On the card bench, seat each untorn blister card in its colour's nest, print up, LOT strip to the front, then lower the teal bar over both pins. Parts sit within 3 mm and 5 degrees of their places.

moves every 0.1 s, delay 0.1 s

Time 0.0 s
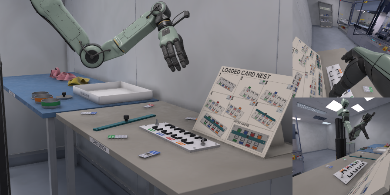C510 R538538673542590491478500403115t519487648i527625649m505626650r484626645e444533705

hold
Rm500498500
Ri497500500m500477498r500488501
Ri495500500m501448482r500451492
Ri493500499m502437455r502431465
Rm502456451r503443438
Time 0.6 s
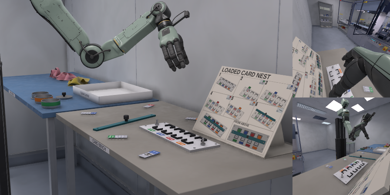C510 R538538673542590491478500403097t519487648i523624649m506583638r483589642e444533705

Rm502482466r504475447
Rm501496487
Rm500499492r500500492
Ri500501500
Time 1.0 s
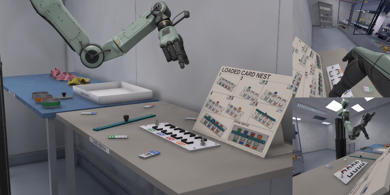C510 R538538673542590491478500403081t520487647i520621650m508553593r487548581e444533705

R499502506500498500500t500503501i500497500
R496506514500496501500t500507501i500493500
R493512527500493501500t500510501i500491500
R490517540500490501500t500510500i500491500
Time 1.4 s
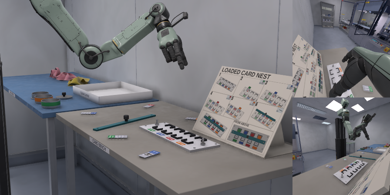C510 R536541679541591493484500401069t520494649i520613650m507552590r487548580e441535707

R488521548500487500500t500510500i500490500
R487522551500486497500t500510500i500490498
R487523551499486495500t500510500i500490492
R487523551499486493500t500510495i501490487
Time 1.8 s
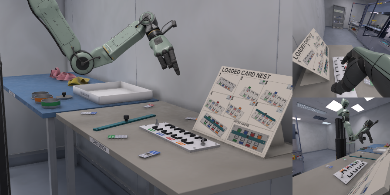C510 R531550702545589501504499400049t520507649i520599647m507552590r487548580e427542713

R487523551500486492500t500511488i502491484
R488523550500486492500t501509484i501497492
R488523551500486494500t501505489i501498495
R488523551500486496500t501504491
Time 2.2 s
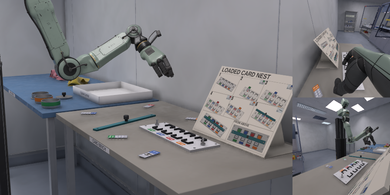C510 R526559722553585509522496402033t521520635i522591633m507552590r487548580e415547714

R488523551500486497500t500504499i500496499m500500499r500500499
R488522551499486498500t500501498i500499499r499500500
R487522551499486500500t500500501i500499499r499500500
R488522552499486501500t501500497i500501499r500500501
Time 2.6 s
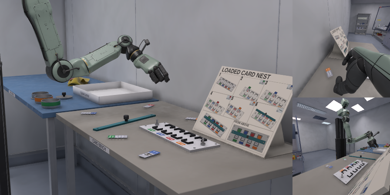C510 R521569745553583518541493409028t521523631i522588631m507552589r486548580e406550715

R488523552497486503500t501501498r501500500
R489523551495486507500
R489522551493486511500
R489521552491487514500
